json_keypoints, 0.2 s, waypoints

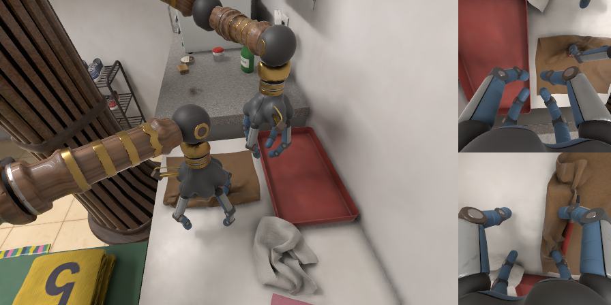R 646 -191 861, 5 -12 -99, 36 93 -10, 130, tips 0 -75 179, 75 0 179, 0 75 179, -75 0 178. L 761 -1 953, 0 -14 -99, -35 -93 14, 40, tips 0 30 179, 30 0 179, 0 -30 178, -29 0 179. Base. Camera 834 -444 1419, -26 62 -74, 94 33 -5
{"right": {"points": [640.5, -175.6, 980.0, 618.9, -260.0, 868.5, 673.3, -121.2, 853.6], "thumb": [0.0, -74.7, 178.9], "index": [75.2, -0.1, 179.1], "middle": [0.4, 74.7, 178.7], "ring": [-74.5, 0.0, 178.5]}, "left": {"points": [760.9, 15.9, 1071.9, 750.1, -29.3, 957.3, 770.9, 26.5, 949.1], "thumb": [0.0, 29.9, 178.8], "index": [29.5, 0.0, 178.6], "middle": [0.1, -29.8, 178.5], "ring": [-29.2, -0.3, 178.7]}, "base": [0.0, 0.0, 0.000]}

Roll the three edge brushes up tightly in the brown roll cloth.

{"right": {"points": [639.7, -175.3, 978.0, 617.3, -264.7, 867.3, 675.2, -117.2, 851.1], "thumb": [0.0, -81.2, 178.9], "index": [82.7, 0.4, 179.1], "middle": [-0.7, 82.3, 178.7], "ring": [-81.6, 0.0, 178.5]}, "left": {"points": [761.0, 16.1, 1071.8, 750.2, -29.5, 957.3, 771.2, 26.5, 948.9], "thumb": [0.0, 29.5, 178.8], "index": [29.9, 0.0, 178.8], "middle": [0.1, -30.0, 178.6], "ring": [-28.9, -0.3, 178.9]}}
